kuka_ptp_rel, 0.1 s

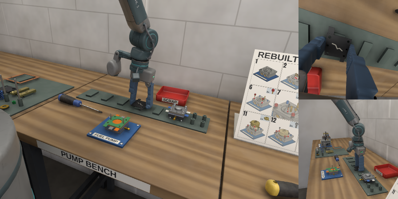R joints 15 51 96 11 35 -24, 593 -128 22, 1 11 -99, 1 99 11, 55. Torso joints 291. Base. Camera -52 -417 372, 85 30 -43, 36 -93 7

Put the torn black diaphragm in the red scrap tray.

PTP_REL {A1 0.09, A2 -0.85, A3 0.29, A4 -0.11, A5 0.57, A6 0.06}
GRIP(54.0)
